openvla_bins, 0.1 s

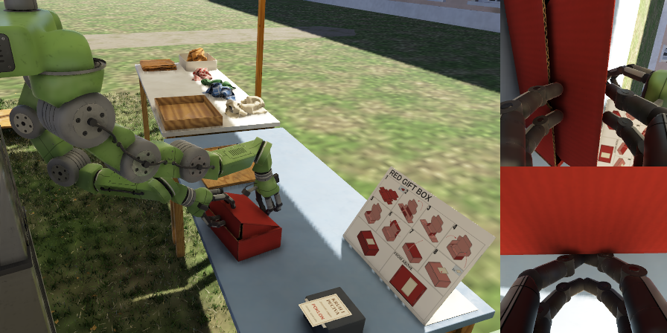R 73 157 1411, 17 82 54, -52 -40 76, 0, tips 18 -4 145, 18 5 145, -18 4 145, -18 -5 145. L -86 152 1328, 68 35 64, 52 -85 -9, 47, tips 19 31 147, 18 -32 147, -18 -33 147, -18 31 146. Base. Camera 848, 3 -89 -45

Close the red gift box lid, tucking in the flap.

128 128 128 128 128 128 0 128 128 128 128 128 128 128 128 128 128 128 128 125 128 126 119 121 141 127 128 130 128 128 126 128 128 126 128 128 130 128 128 128 128
